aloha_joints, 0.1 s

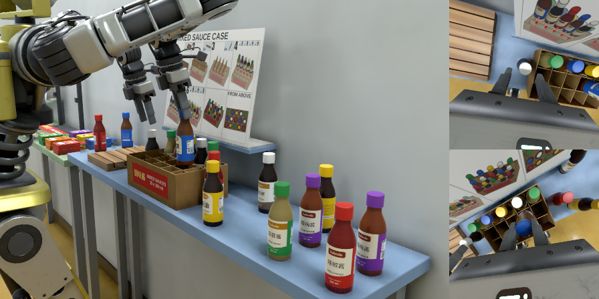R joints 118 33 -109 122 -87 78 -78, 389 -106 232, 25 -7 -96, -27 -96 0, 29. L joints 114 38 -115 124 -95 70 -96, 401 126 186, 26 0 -97, -1 -100 0, 50. Torso joints 429. Base. Camera -213 -1031 390, 61 76 -23, 78 -62 0
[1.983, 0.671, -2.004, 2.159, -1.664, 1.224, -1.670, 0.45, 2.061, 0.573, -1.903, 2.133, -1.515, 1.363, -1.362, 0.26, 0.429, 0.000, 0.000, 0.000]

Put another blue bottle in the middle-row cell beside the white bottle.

[1.983, 0.671, -2.004, 2.160, -1.664, 1.224, -1.669, 0.45, 2.022, 0.567, -1.930, 2.145, -1.571, 1.337, -1.332, 0.00, 0.429, 0.000, 0.000, 0.000]
